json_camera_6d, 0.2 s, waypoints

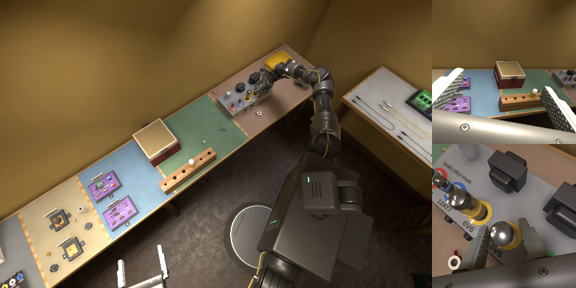R 268 -370 1461, -58 31 76, 7 -90 42, 41. L -232 349 683, -34 -72 61, 94 -30 17, 110. Base. Camera 1279, 1 -42 -91
{"right": {"position": [0.268, -0.370, 1.461], "rotation": [-0.811, -0.299, -0.502, 0.073, -0.904, 0.422], "gripper": 0.041}, "left": {"position": [-0.232, 0.349, 0.683], "rotation": [-0.056, -0.628, -0.776, 0.939, -0.298, 0.173], "gripper": 0.110}, "base": [0.000, 0.000, 0.000]}

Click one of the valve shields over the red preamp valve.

{"right": {"position": [0.268, -0.377, 1.450], "rotation": [-0.811, -0.303, -0.500, 0.077, -0.903, 0.422], "gripper": 0.041}, "left": {"position": [-0.232, 0.349, 0.683], "rotation": [-0.056, -0.628, -0.776, 0.939, -0.298, 0.173], "gripper": 0.110}, "base": [0.000, 0.000, 0.000]}
